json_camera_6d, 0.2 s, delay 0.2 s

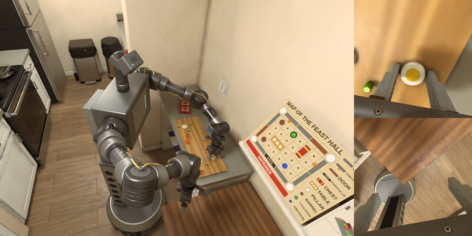R 42 385 986, -4 72 69, -19 67 -72, 110. L 255 273 1456, -5 72 69, 91 -25 32, 44. Base. Camera 1217, 4 -72 -69
{"right": {"position": [0.042, 0.385, 0.986], "rotation": [0.980, 0.165, -0.109, -0.192, 0.671, -0.716], "gripper": 0.110}, "left": {"position": [0.255, 0.273, 1.456], "rotation": [-0.404, -0.646, 0.647, 0.913, -0.249, 0.322], "gripper": 0.044}, "base": [0.000, 0.000, 0.000]}

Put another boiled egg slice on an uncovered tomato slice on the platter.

{"right": {"position": [0.042, 0.385, 0.986], "rotation": [0.981, 0.164, -0.108, -0.191, 0.671, -0.716], "gripper": 0.110}, "left": {"position": [0.254, 0.274, 1.456], "rotation": [-0.408, -0.643, 0.648, 0.912, -0.254, 0.323], "gripper": 0.038}, "base": [0.000, 0.000, 0.000]}
